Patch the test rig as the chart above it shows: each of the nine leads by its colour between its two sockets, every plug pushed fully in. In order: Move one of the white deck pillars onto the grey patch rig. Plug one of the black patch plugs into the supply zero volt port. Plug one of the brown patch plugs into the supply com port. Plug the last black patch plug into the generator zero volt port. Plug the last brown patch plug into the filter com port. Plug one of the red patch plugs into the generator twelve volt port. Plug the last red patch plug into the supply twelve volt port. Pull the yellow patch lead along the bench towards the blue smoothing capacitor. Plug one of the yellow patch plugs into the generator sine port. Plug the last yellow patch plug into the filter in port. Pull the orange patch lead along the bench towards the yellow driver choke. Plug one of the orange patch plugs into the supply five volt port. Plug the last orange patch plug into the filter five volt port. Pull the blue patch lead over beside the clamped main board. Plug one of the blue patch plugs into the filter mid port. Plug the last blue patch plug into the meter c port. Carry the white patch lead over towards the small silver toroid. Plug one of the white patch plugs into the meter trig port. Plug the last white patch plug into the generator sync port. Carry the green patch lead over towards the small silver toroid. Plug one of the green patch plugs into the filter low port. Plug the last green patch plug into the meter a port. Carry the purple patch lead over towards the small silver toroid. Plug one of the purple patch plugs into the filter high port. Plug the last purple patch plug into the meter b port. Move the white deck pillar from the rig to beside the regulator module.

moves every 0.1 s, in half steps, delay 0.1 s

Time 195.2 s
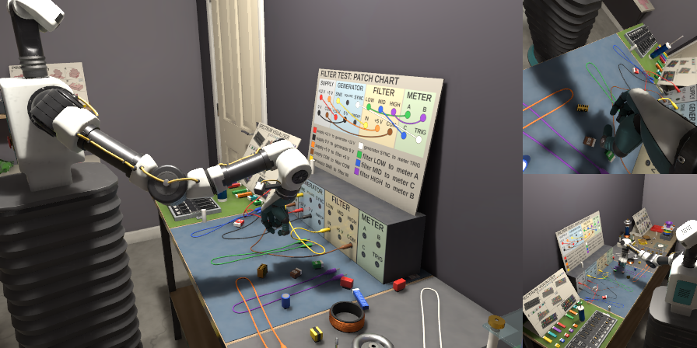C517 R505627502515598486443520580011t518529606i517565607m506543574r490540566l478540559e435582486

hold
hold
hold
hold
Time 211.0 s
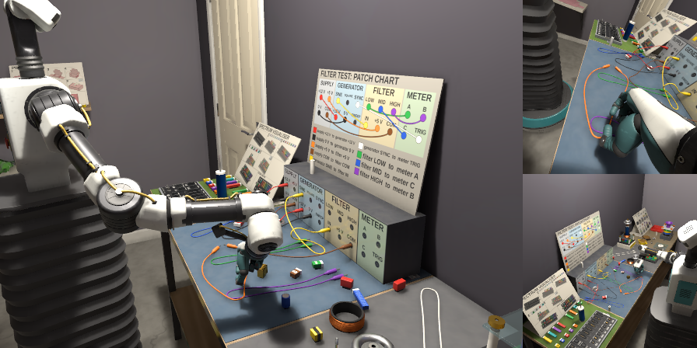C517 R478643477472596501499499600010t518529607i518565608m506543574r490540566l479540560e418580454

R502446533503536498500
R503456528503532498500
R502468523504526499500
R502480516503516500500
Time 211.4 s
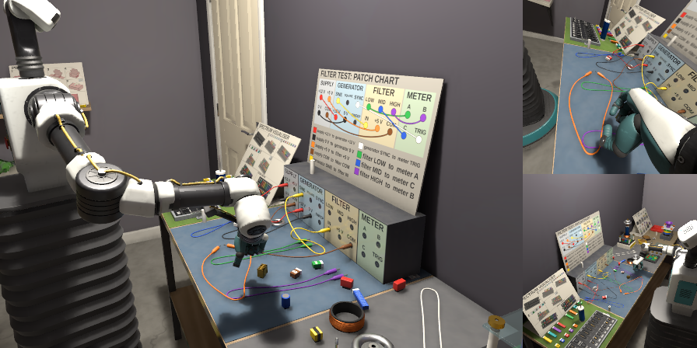C517 R478634483474596508521498598010t518529607i518565608m506543574r490540566l479540560e414567441

hold
hold
R497498502
hold
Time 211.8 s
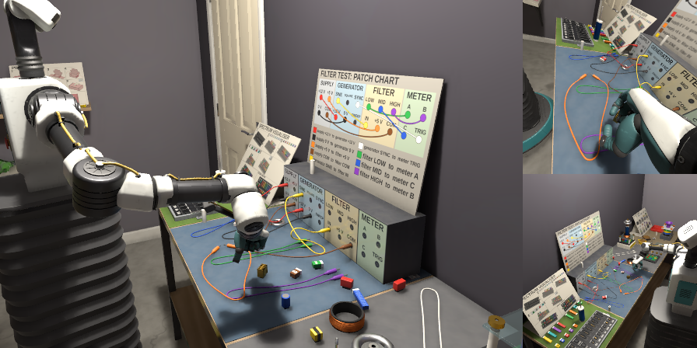C517 R479633485474596510526497596010t518529607i518565608m506543574r490540566l479540560e414563439

hold
R498496501
hold
B502503500
B508510500
B517521499
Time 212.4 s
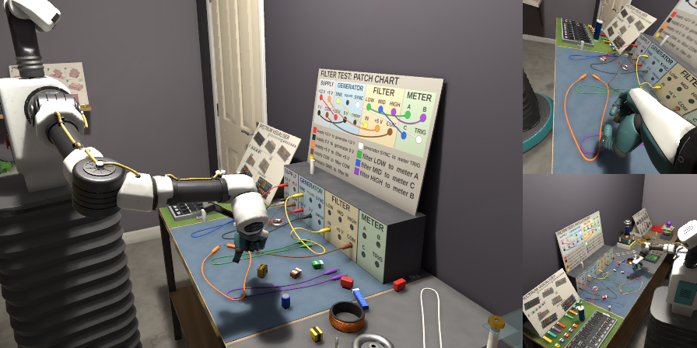C517 R479633485474596510526496597010t518529607i518565608m506543574r490540566l479540560e414563440

B525532499
B532541499
B536547499
B538550498
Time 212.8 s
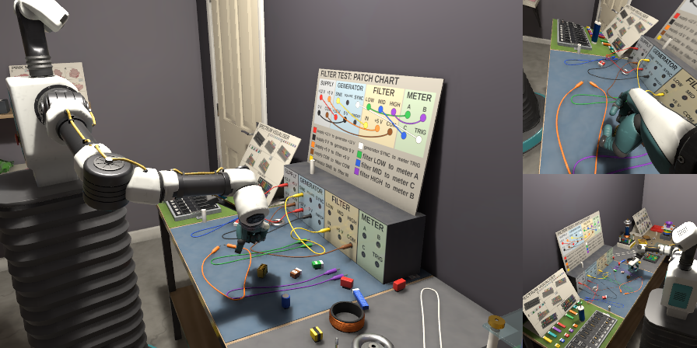C517 R480633500474596511526496596010t518529607i518565608m506543574r490540566l479540560e415563455

B539550498
B535545498
B531540499
B524531499
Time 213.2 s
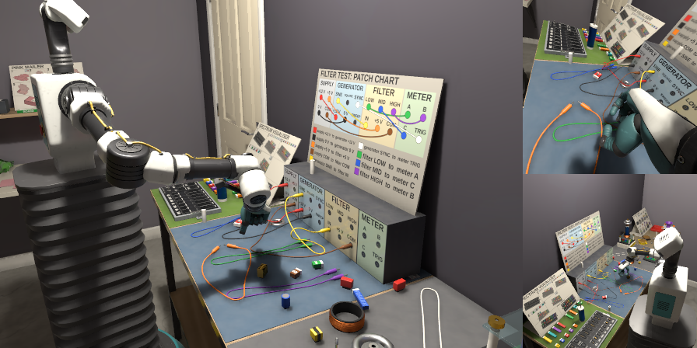C517 R482633526474596510527497596010t518529607i518565608m506543574r490540566l479540560e416563480

B516520499
hold
hold
R495498494502500499500
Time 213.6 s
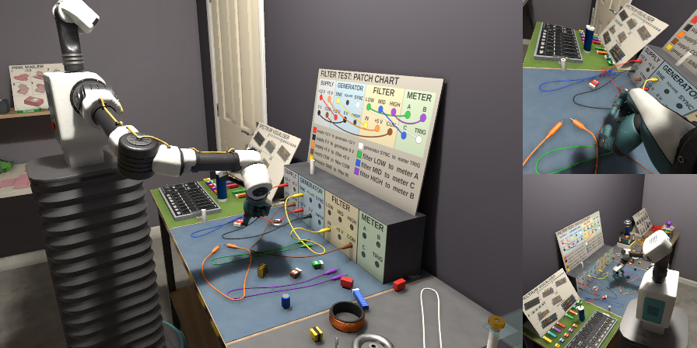C517 R483633538474596510527497596010t518529607i518565608m506543574r490540566l479540560e417563492

hold
R497494510
hold
hold
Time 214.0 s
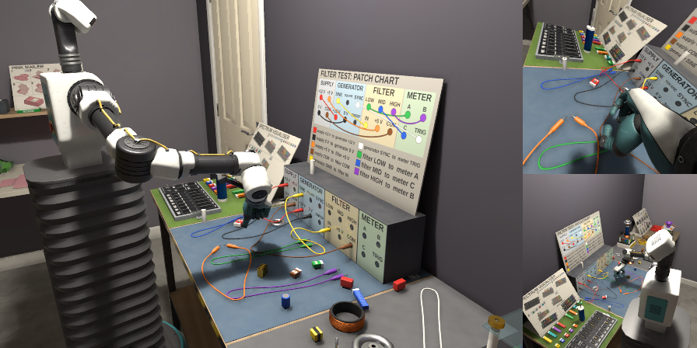C517 R483633535474596511527496596010t518529607i518565608m506543574r490540566l479540560e417563491

hold
hold
R490514503498506501500
R479534508498512504500
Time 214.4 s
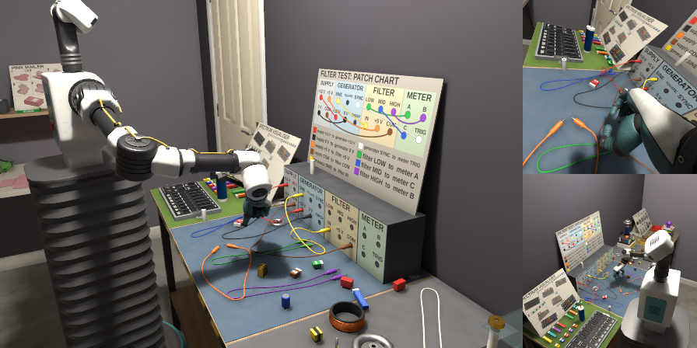C517 R483633536474596511527496596010t518529607i518565608m506543574r490540566l479540560e417563491

R468550511496520505500
R467556512496522505500
R474552509498518504500
R486542508
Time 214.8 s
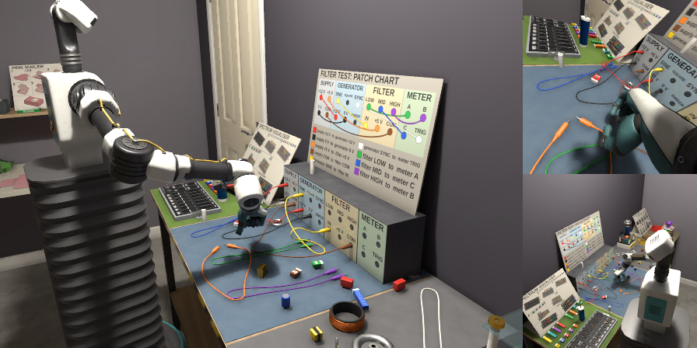C517 R478642538473595512538499593010t518529607i518565608m506543574r490540566l479540560e414564489

R495524504
hold
hold
hold
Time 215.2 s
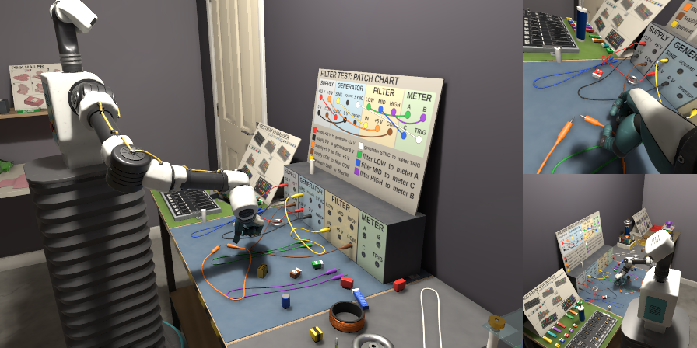C517 R476648538472595513541499591010t518529607i518565608m506543574r490540566l479540560e412570491

hold
hold
R501498502
R503498500
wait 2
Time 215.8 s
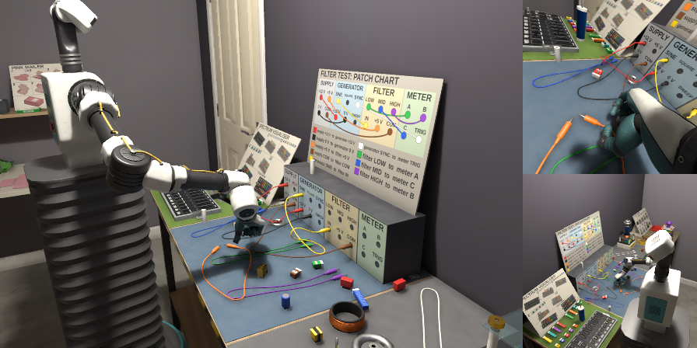C517 R477649538472595513541500591010t518529607i518565608m506543574r490540566l479540560e412570491

hold
R490504507
R481514511498500501500
R470526517
R466532518498498501500
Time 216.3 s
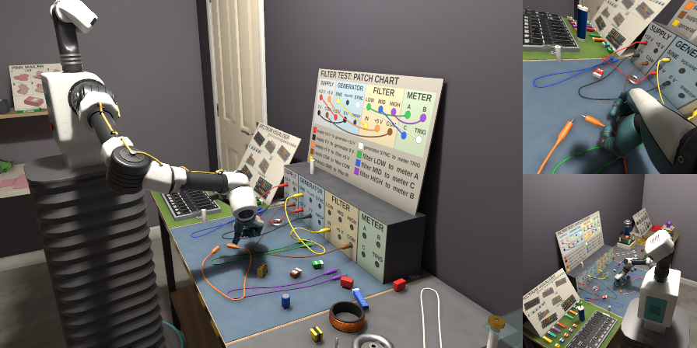C517 R475650539472595513541500591010t518529607i518565608m506543574r490540566l479540560e411571491

R470534517
R483530510
R492526506
R497520502
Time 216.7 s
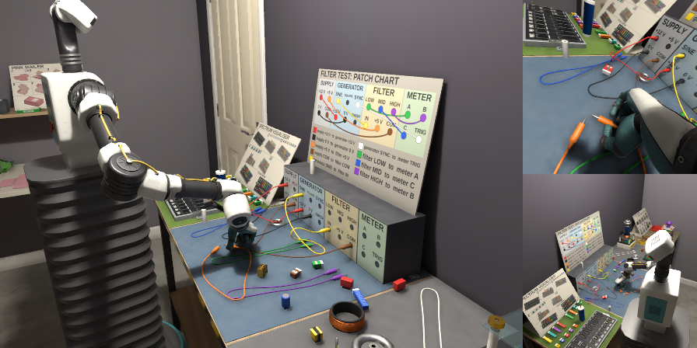C517 R470657542471595512540501591010t518529607i518565608m506543574r490540566l479540560e408577492

hold
R498504501t499500500i499501500
hold
hold
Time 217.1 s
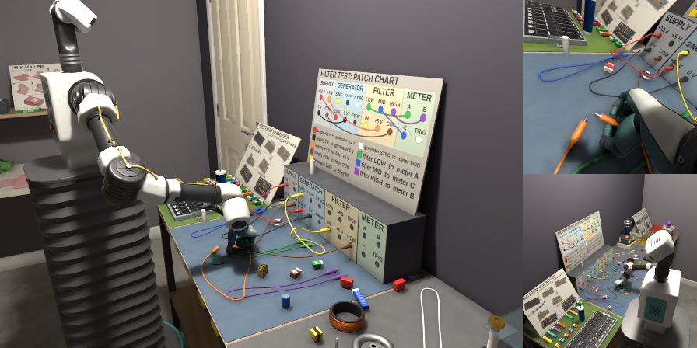C517 R470659542471595512540501592010t518529606i518564607m506543574r490540566l479540560e407579494

Rt499505501i500496501
hold
hold
Ri501495500
Ri501495500
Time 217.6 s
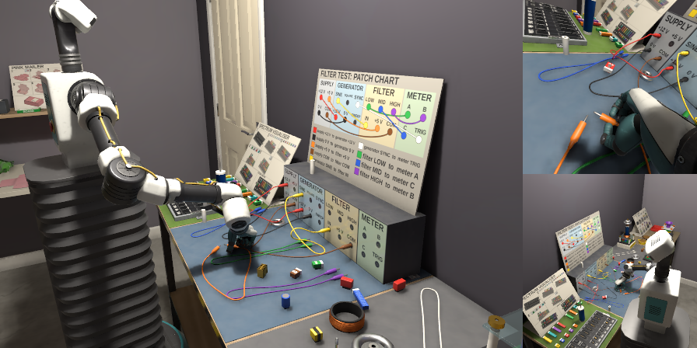C517 R470659542472595512540500592005t518533606i518562608m506543574r490540566l479540560e407579494

Rt499498500
Ri499500500
Rt500501499i500498499m500500499r500500499l500500499
Rt500504498i500497498m500500497r500500497l500500497
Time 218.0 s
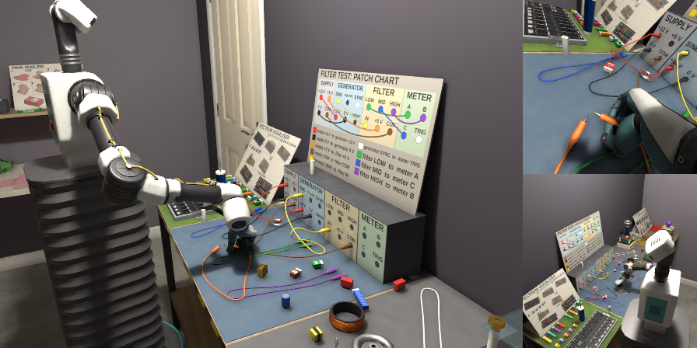C517 R470659542471595512540500591003t518533606i519558607m506543574r490540566l479540560e407579494

Rt500505498i501496498
Rt500505499i501495499m500500497r500500497l501500497
Rm500500497r500500497l501501498
Rm500500497l501501498
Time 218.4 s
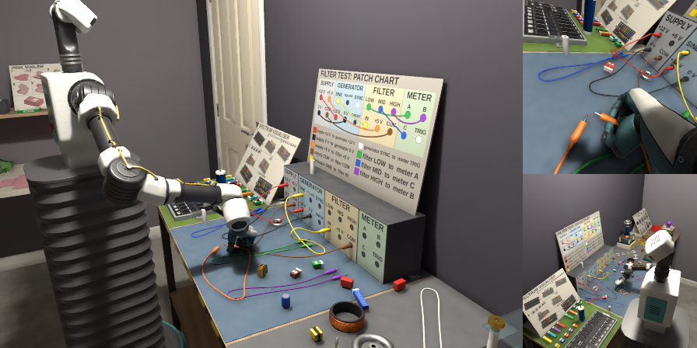C517 R470660542471595512540500591001t518535605i519557606m506543571r490540563l479540557e407580494

Rt500505499m500500497r500500497l500500498
Rt500505498i501495498m500500497l500500498
Rt500507497i501493497m500500497r500501497l500500498
R497494502t501513494i502488494m500500497l500501498
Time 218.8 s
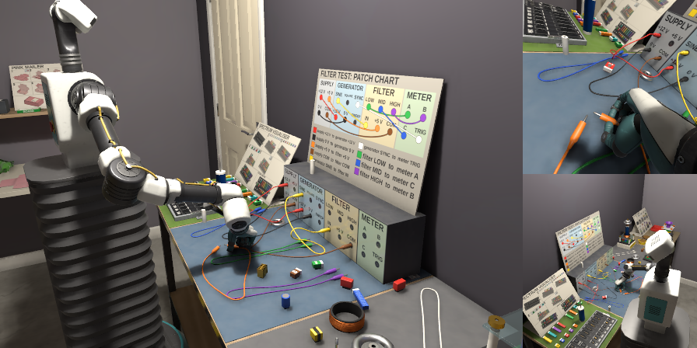C517 R470659542472595512540500591000t518535605i519557607m506543567r490540560l479540554e407580494

R497486502t502518490i503483490m500501498
R500476503t502516491i503485491m500501498r500501498l500501499
R498468504498502501500t501512494i502488494m500501498l500501498
R486460511495506506500t501508496i502492496m500501498r500501498
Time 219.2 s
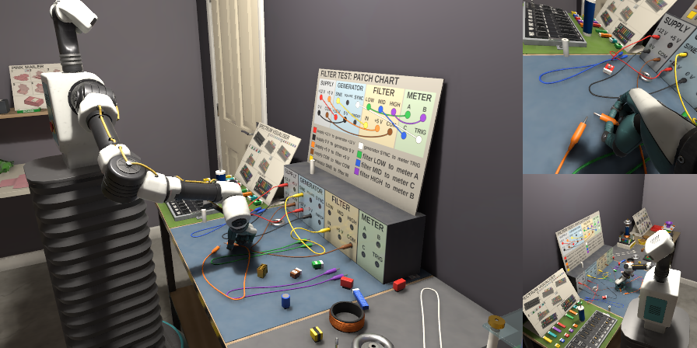C517 R470657542471595512541501591000t518536605i519556607m506544564r490541557l478541552e407577492

R468454521490510513500r500501499
R453446534479516523500
R448444544470518530500t502511495i500490494r499501500
R448448551463522527500t502513494i501488493
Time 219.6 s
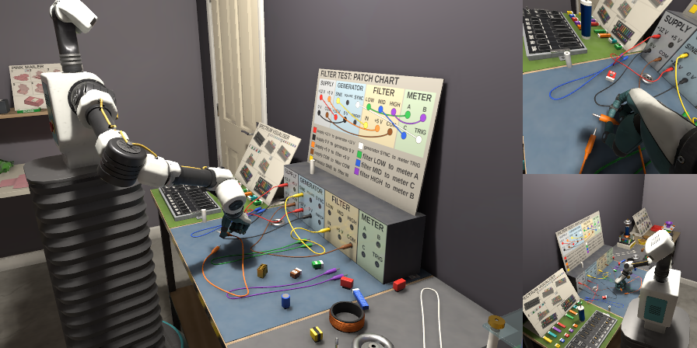C517 R463648546462592505547515587000t518535606i520556608m506545563r490542556l478542550e410565487

R455458551459526518500t502515492i501486491
R465466551461532504500t502516490i502485490
R475470551466538491500t503518489i504483489
R483474547476542481500t503519489i503482488
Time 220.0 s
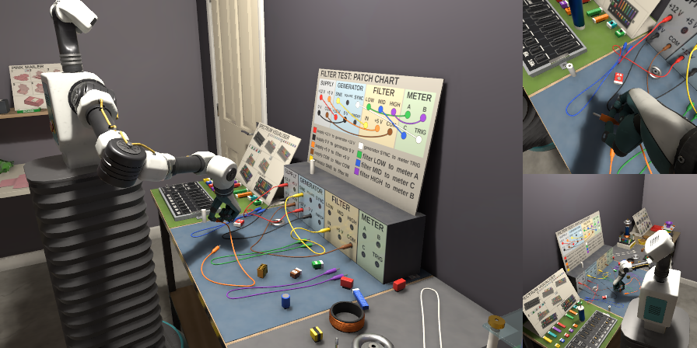C517 R455640555453588490559540570000t518536606i519556608m506545563r489543556l478542550e409565487

R489480543485544474500
R496482538495546474500
R501484534501546474500
R502484533508546477500
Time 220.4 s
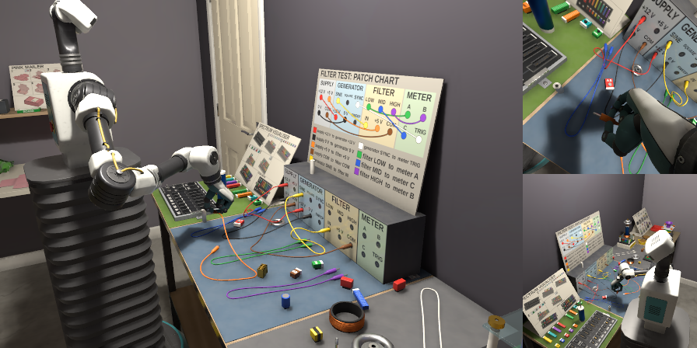C517 R453636563465594495583533544000t518536606i519556608m506545563r489543556l478542550e400581491

R504482532512546476500
R507482532516546478500
R508484534519544481500
R511486534521544485500
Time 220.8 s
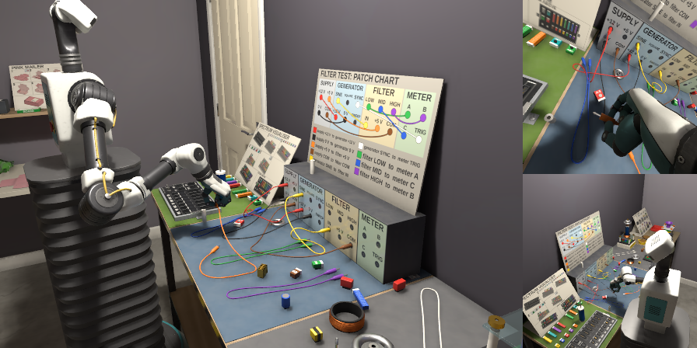C517 R455633570481597513597516517000t518536606i519556608m506545563r489543556l478542550e386598501

R515488534522546486500t503517490i503484489
R522488536520548487500i503483488
R530490537520548490500t503518489i504482488
R541490539515548494500
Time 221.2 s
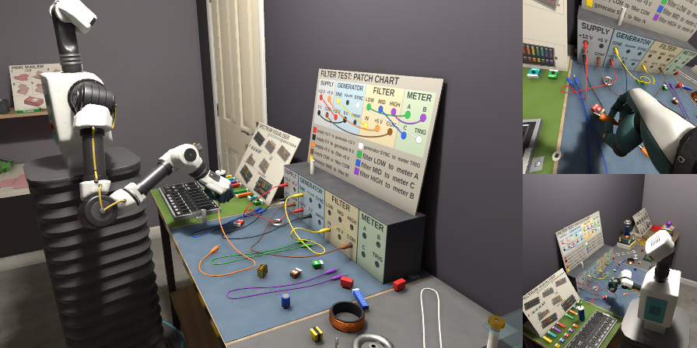C517 R459631577497595531599507487000t518536606i519556608m506545563r489543556l478542550e375611519

R554490540512552499500t502517490i503484489
R569490539509552506500t502514493i503487492r500501499
R579490536508550511500t502516491i503485490
R584492530507550517500t502515492
